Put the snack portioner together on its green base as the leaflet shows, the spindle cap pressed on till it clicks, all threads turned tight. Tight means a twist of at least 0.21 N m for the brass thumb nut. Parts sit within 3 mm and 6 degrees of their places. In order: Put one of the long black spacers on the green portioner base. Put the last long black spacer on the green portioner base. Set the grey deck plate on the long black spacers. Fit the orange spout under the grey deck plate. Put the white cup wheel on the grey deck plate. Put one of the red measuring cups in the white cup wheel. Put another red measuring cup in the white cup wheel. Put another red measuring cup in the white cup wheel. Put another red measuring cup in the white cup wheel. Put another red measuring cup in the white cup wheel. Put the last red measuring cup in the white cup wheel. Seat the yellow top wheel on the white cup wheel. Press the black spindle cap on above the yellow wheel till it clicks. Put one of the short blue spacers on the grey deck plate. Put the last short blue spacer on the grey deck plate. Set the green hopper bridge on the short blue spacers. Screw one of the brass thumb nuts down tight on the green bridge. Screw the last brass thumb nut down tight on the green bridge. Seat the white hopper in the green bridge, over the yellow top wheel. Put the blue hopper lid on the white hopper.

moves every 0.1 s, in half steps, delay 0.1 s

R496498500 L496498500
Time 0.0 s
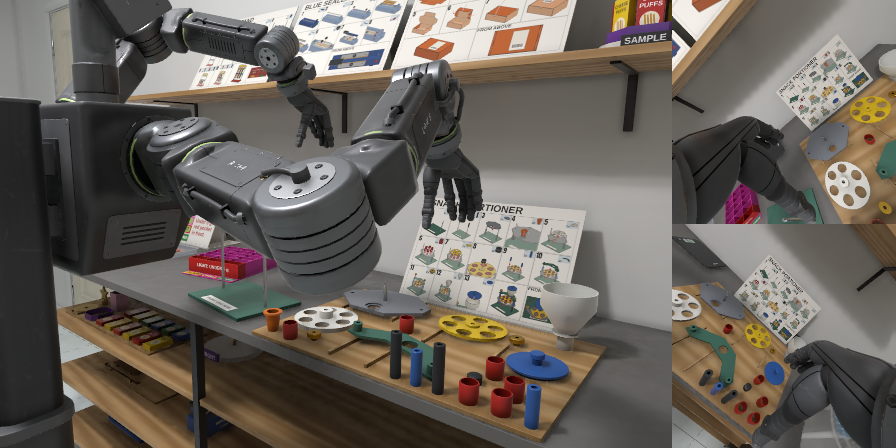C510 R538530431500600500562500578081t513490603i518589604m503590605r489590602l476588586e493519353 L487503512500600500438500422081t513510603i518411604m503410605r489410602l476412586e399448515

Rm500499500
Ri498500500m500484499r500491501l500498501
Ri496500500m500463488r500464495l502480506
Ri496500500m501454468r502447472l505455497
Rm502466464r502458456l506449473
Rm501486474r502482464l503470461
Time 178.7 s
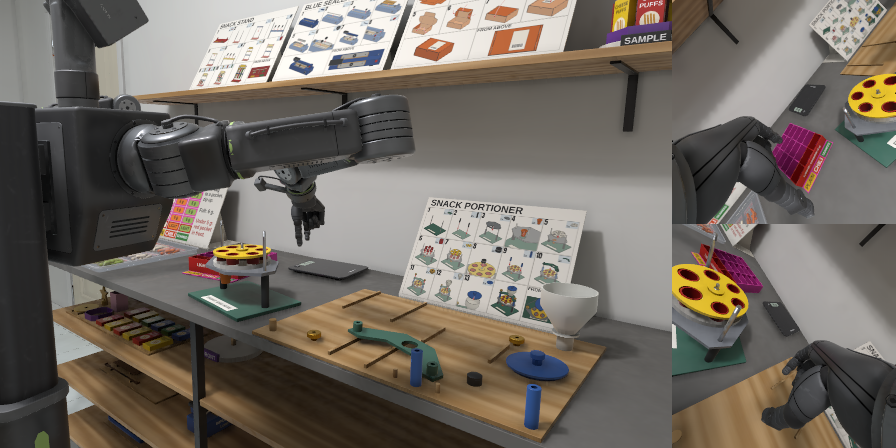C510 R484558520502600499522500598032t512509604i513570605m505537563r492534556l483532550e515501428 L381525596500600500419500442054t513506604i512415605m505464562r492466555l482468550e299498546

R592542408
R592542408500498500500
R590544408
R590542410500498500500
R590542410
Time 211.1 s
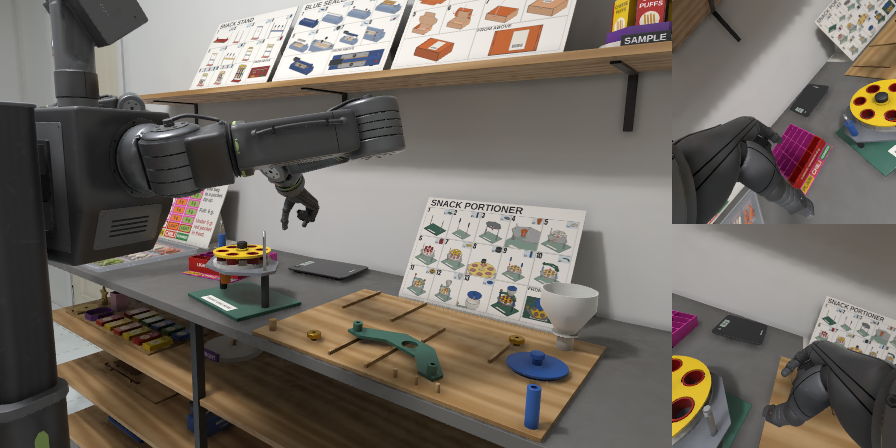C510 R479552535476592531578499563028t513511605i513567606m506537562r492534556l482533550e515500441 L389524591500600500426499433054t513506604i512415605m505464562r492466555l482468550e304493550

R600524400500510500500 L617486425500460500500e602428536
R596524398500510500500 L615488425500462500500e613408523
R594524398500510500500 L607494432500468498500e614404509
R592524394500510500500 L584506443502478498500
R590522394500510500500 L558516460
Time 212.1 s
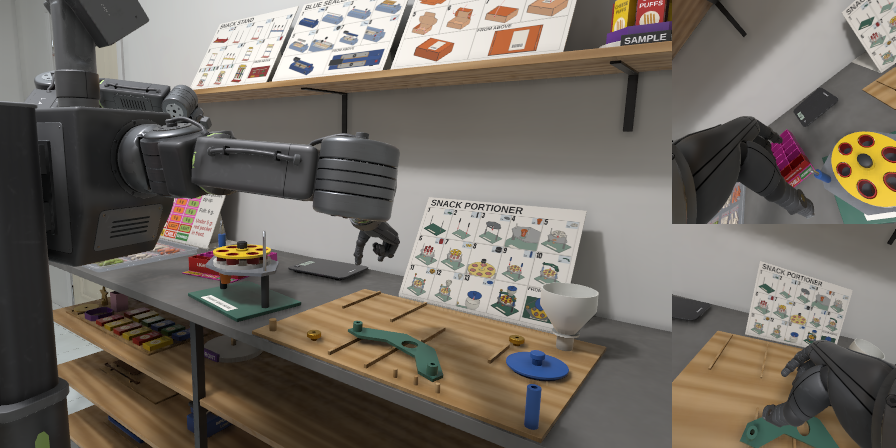C510 R520562491480591535586500551028t513511605i513567606m506537562r492534556l482533550e499515387 L420524573500600500449500414054t513506604i512415605m505464562r492466555l482468550e331475556

R580522387500510500500
R575522385500510500500
R575520385500510500500e446506452
R573520383500510500500
R571520383500510500500
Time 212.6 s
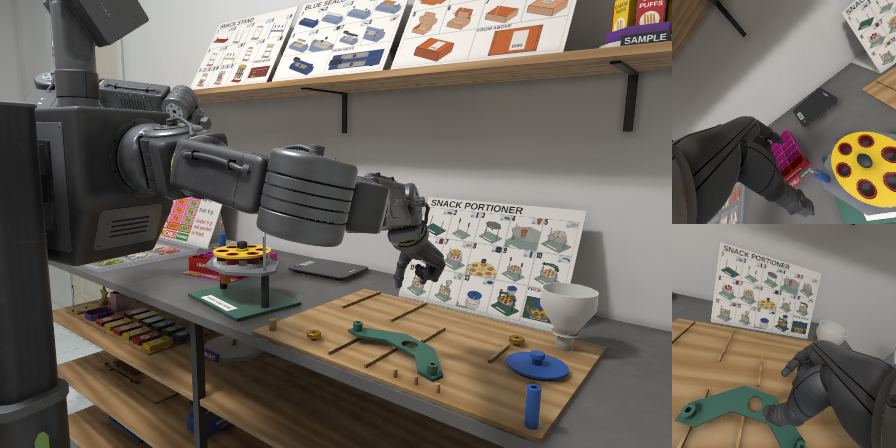C510 R538567467482591537590500545028t513511605i513567606m506537562r492534556l482533550e487517375 L420524573500600500449500414054t513506604i512415605m505464562r492466555l482468550e331475556

R571522381500512500500e465506475
R571520381500510498500e471510481
R571522381500510498500e480518489
R571522381500510500500e488518494
R569524383500510500500e496528502
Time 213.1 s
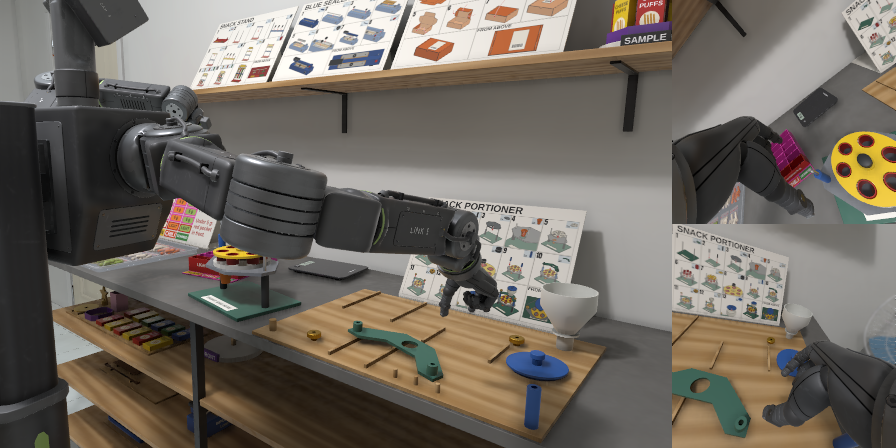C510 R554572442484591539593500538028t513511605i513567606m506537562r492534556l482533550e481520371 L420524573500600500449500414054t513506604i512415605m505464562r492466555l482468550e331475556

R568526387
R564534393500504498500
R558542404
R545548426
R528546451
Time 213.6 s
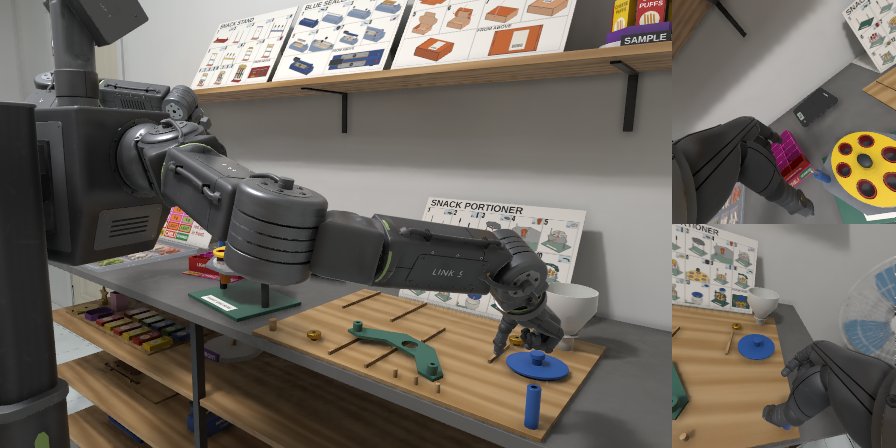C510 R569579420485590541594500534028t513511605i513567606m506537562r492534556l482533550e484527375 L420524573500600500449500414054t513506604i512415605m505464562r492466555l482468550e331475556

R513532475
hold
hold
hold
hold
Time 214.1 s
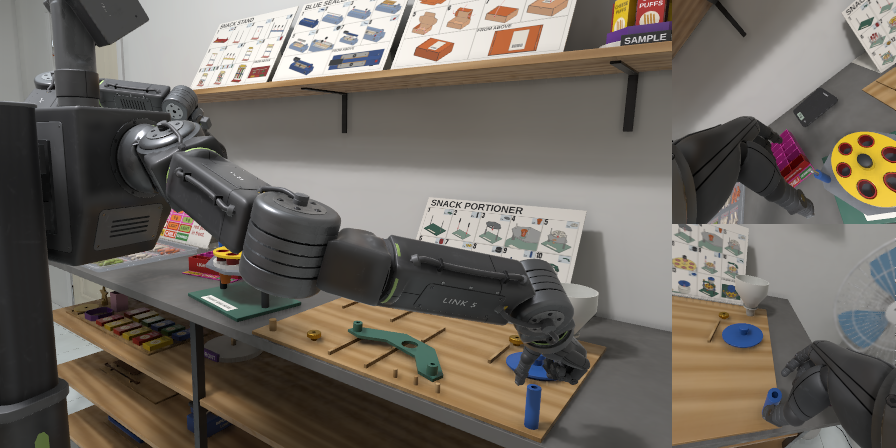C510 R571585415486591540594500534028t513511605i513567606m506537562r492534556l482533550e485529376 L420524573500600500449500414054t513506604i512415605m505464562r492466555l482468550e331475556

hold
hold
R496498502 L496500500
R494498502 L494500502
hold
R496498500
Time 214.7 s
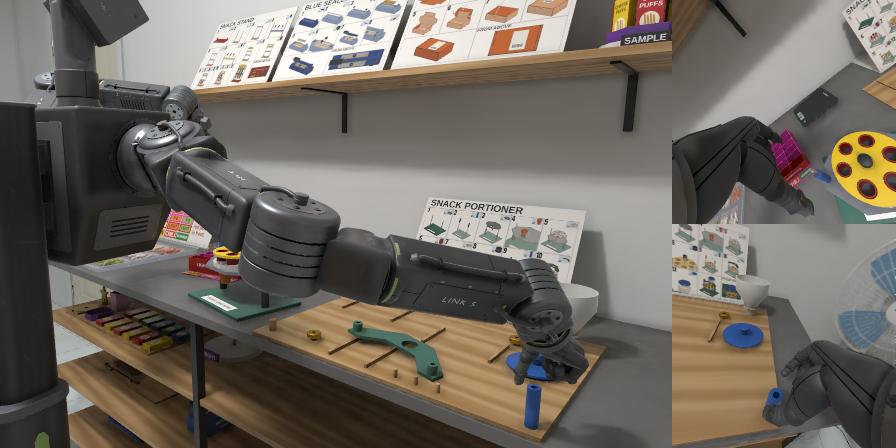C510 R571585416486591540594500534028t513511605i513567606m506537562r492534556l482533550e485529376 L419524573500600500449500414054t513506604i512415605m505464562r492466555l482468550e331475556

hold
hold
R498514500t500505500i500495500
R498528500
R498536500t500505500i500494500
R498532500500500500500t500505500i500494500
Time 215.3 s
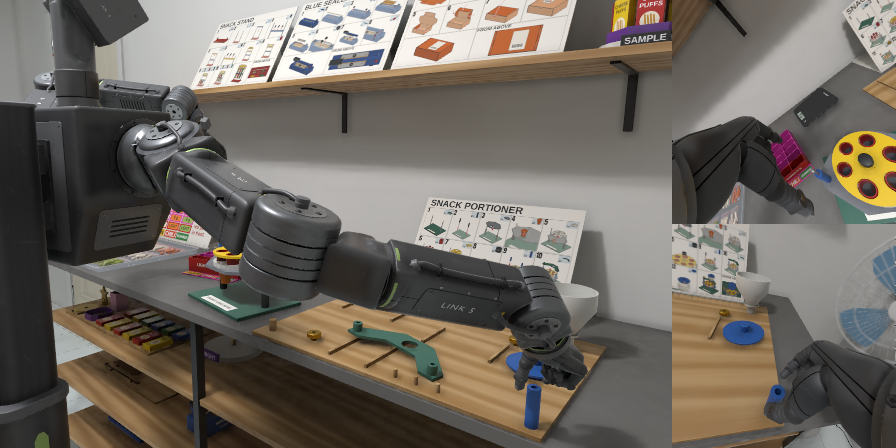C510 R571590416486591540594500534020t513516605i513561606m506537562r492534556l482533550e485530377 L419524573500600500449500414054t513506604i512415605m505464562r492466555l482468550e331475556

R498520498t500505500i500494500
Rt500505500i500494500
Rt500505500i500494500
Rt499505500i500494500
Rt500505500i501494500
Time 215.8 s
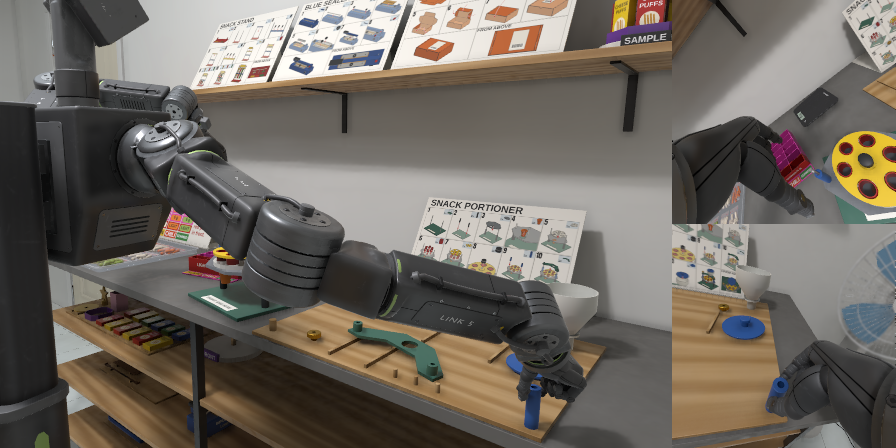C510 R571592416486591540594500534009t513523605i513552606m506537562r492534556l482533550e486532378 L419524573500600500449500414054t513506604i512415605m505464562r492466555l482468550e330475556

Ri501497500
Rt501505498i501494498r500500499
Rt501510497i501490496m500500498r500500498l500501498
Rt501511497i502489496m500500497r500500497l501500498
Ri502489497l501500498
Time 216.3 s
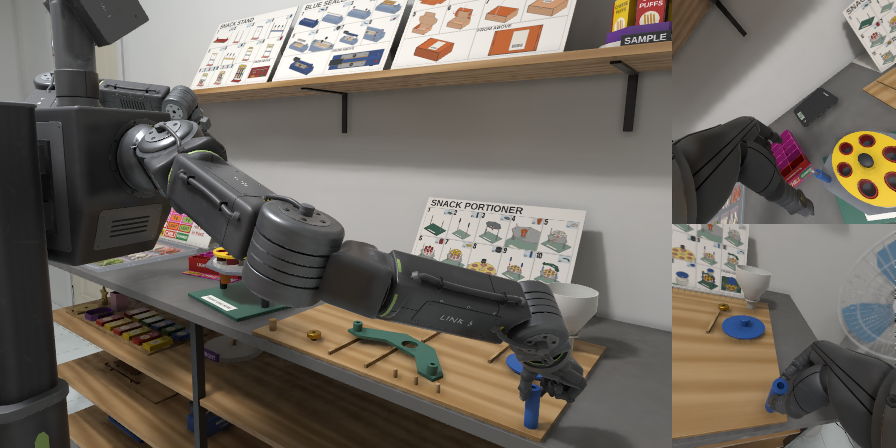C510 R571592416486591540594500534007t513524605i513551605m506537560r492534554l482533548e486532378 L419524573500600500449500414054t513506604i512415605m505464562r492466555l482468550e331475556

Rt501511497m500500497r500500498l501500498
Rr500500498
Rm500500497r500500498l500500498
hold
R498486500i501489496m500500498r500500498l500500498
R498466500m500500498r500500498
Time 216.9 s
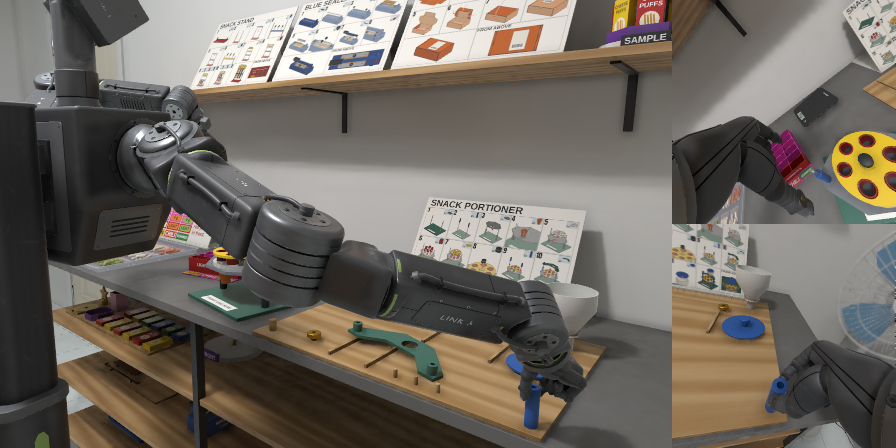C510 R571591415486591540594500534007t513525605i514551606m506537556r492534550l482533545e486531378 L419524573500600500449500414054t513506604i512415605m505464562r492466555l482468550e331475556

R496436502500498500500
R494410504500496500500m500500498r499501498l500501499
R489398524500492500500
R478402559500484500500
R468418593500478500500
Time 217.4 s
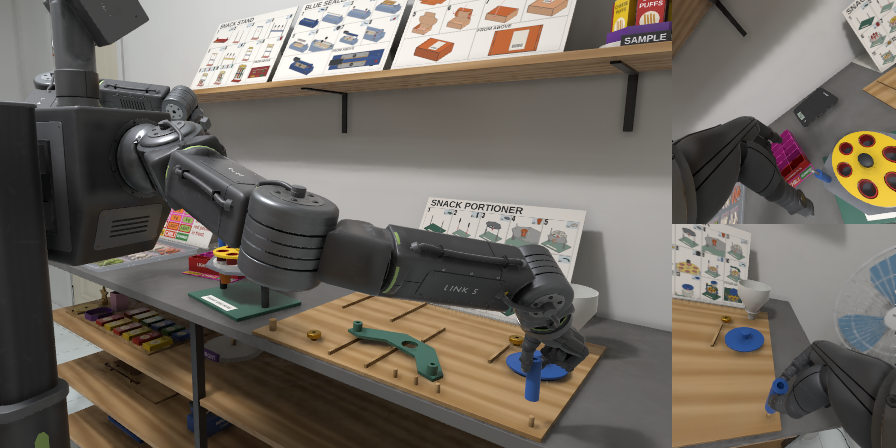C510 R570577418485591539593500537007t513524605i513551606m506537553r491535548l482534543e485524375 L419524573500600500449500414054t513506604i512415605m505464562r492466555l482468550e331475556

R461438616500476502500
R455456626500476502500
R453466630500476502500e527486519
R451470632502474500500
R447470630502474500500
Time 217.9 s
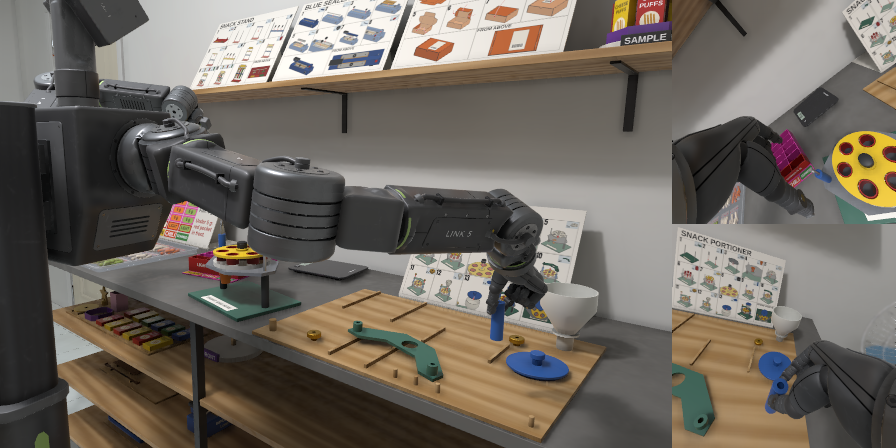C510 R562565442478591535586501552007t513524605i513551606m506537553r491535548l482534543e489519377 L419524573500600500449500414054t513506604i512415605m505464562r492466555l482468550e331475556

R441470628502474500500
R435468625500476502500
R429468621500476502500
R425468615500476500500
R416468611502476500500e531490535
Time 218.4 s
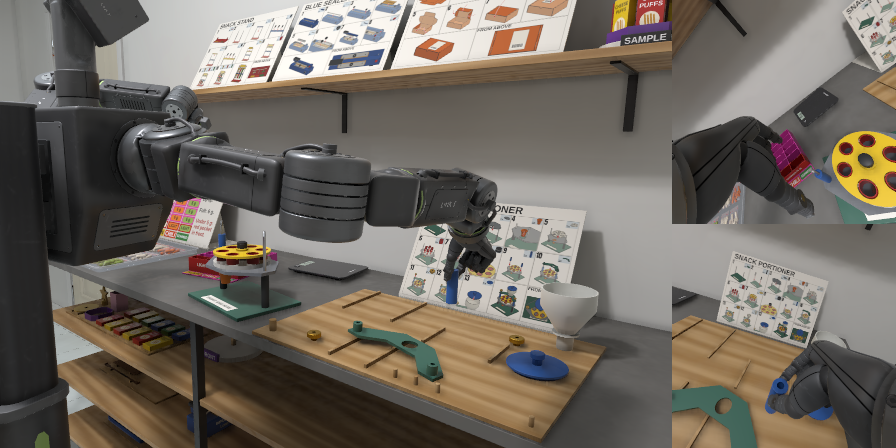C510 R549559469471591530575502567007t513524605i513551606m506537553r491535548l482534543e496515384 L419524573500600500449500414054t513506604i512415605m505464562r492466555l482468550e331475556

R410468606502476500500e532492537
R404468602502476502500
R400468596500476502500
R394468592500474500500
R389468587500474500500
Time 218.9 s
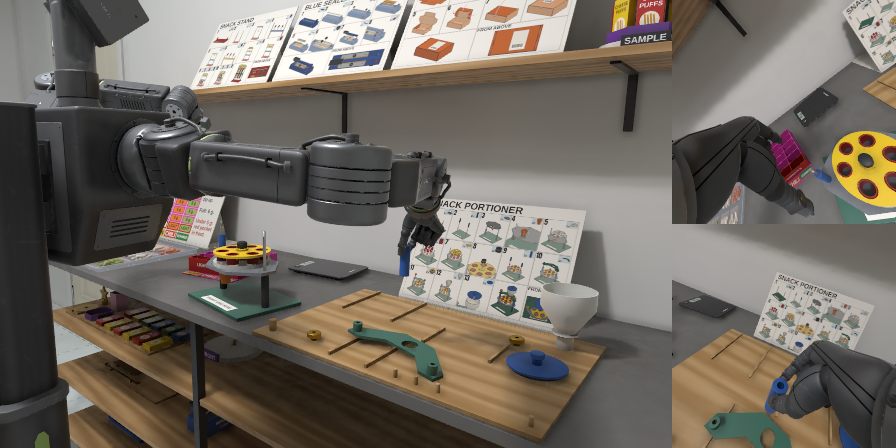C510 R527552493466591524560502580007t513524605i513551606m506537553r491535548l482534543e503512393 L419524573500600500449500414054t513506604i512415605m505464562r492466555l482468550e331475556

R387470583502476500500
R385470581502476502500
R385470581500476502500
R385468583500476502500
R385470583500476502500e532464593
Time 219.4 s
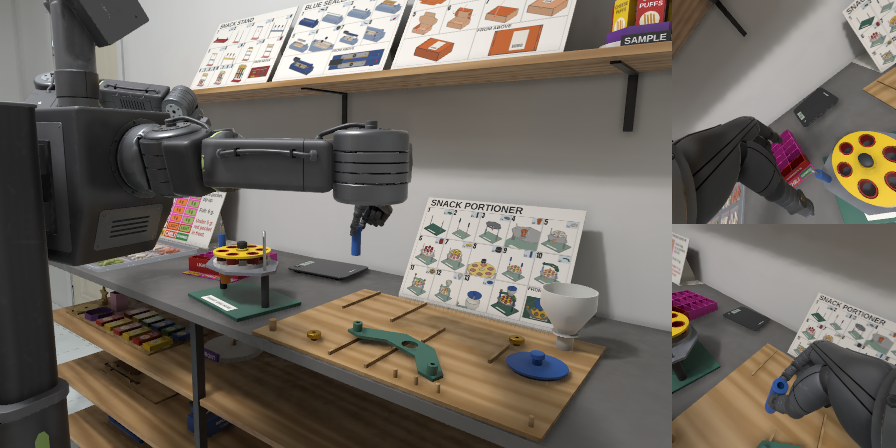C510 R505547509462591518546502589007t513524605i513551606m506537553r491535548l482534543e510508406 L419524573500600500449500414054t513506604i512415605m505464562r492466555l482468550e331475556

R387470583502476500500e530464597
R387470581502476500500e522460609
R385468581500476500500e518462611
R385470581500476502500e509460622
R385468581500474502500
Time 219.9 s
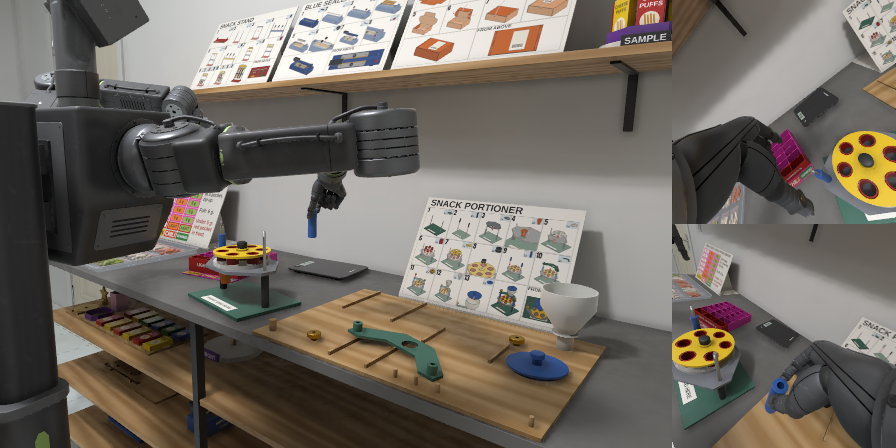C510 R481540526460591511530502595007t513524605i513551606m506537553r491535548l482534543e515500429 L419524573500600500449500414054t513506604i512415605m505464562r492466555l482468550e330475556

R389472581502478502500
R391476578502484500500
R408494564502492500500
R434516543e485492573
R465526521e492498538
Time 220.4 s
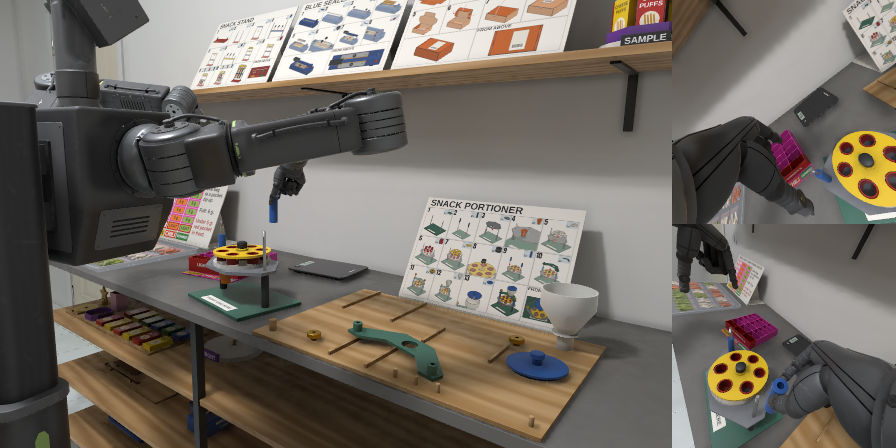C510 R459537542458591505517503598007t513524605i513551606m506537553r491535548l482534543e512494453 L419524573500600500449500414054t513506604i512415605m505464562r492466555l482468550e330475556

R486520507e497500516
Re498504508
hold
hold
hold
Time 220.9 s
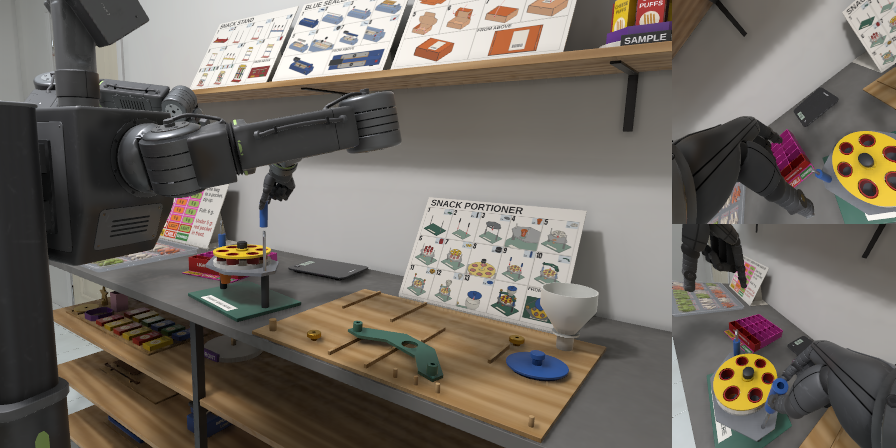C510 R456540544458591506517502598007t513524605i513551606m506537553r491535548l482534543e512494455 L419524573500600500449500414054t513506604i512415605m505464562r492466555l482468550e330475556

hold
L498498498
hold
R502500498
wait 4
R496502496
